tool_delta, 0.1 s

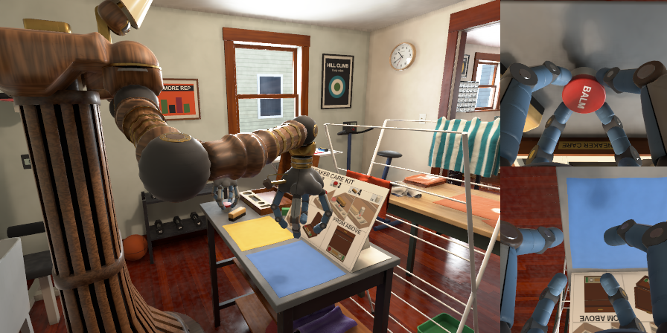R 139 347 718, -1 100 -1, 37 1 93, 75, tips 0 -48 179, 48 0 179, 0 47 179, -47 0 179. L -143 498 1308, 0 100 0, -94 0 35, 49, tips 0 35 179, 34 0 180, 0 -34 180, -35 0 179. Base. Camera 539, -1 22 98, 100 3 0

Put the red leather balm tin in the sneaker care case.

R500500500500500500499t500500500i500500500m500500500r500500500 L489498464500500500485t500487495i482500492m501519492r517499493 B500500500
